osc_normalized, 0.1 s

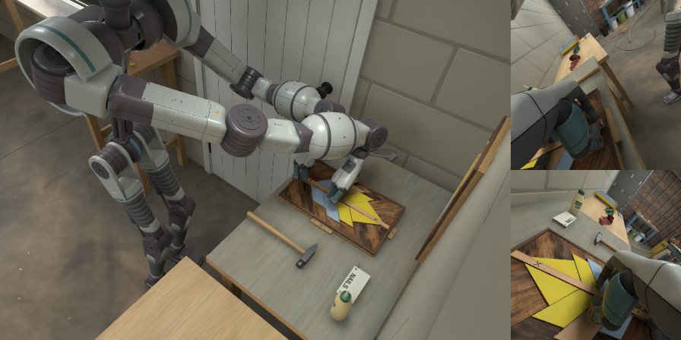R 725 137 886, -3 1 -100, -33 -94 0, 10, tips 24 37 134, 26 80 136, 8 54 93. L 578 170 890, 6 -3 -100, 14 99 -2, 1, tips 24 -42 133, 27 -71 136, 9 -55 78. Base. Camera 787 -750 1897, -27 63 -73, 90 43 3

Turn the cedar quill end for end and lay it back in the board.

[0.000, 0.000, 0.000, 0.000, 0.000, 0.000, 0.91, 0.001, 0.025, -0.001, 0.001, -0.026, 0.003, 0.000, 0.000, 0.000, 0.000, 0.000, 0.000, 0.000, 0.000, 0.000, 1.00, 0.000, 0.000, 0.000, 0.000, 0.000, 0.000, 0.000, 0.000, 0.000, 0.000, 0.000, 0.000]
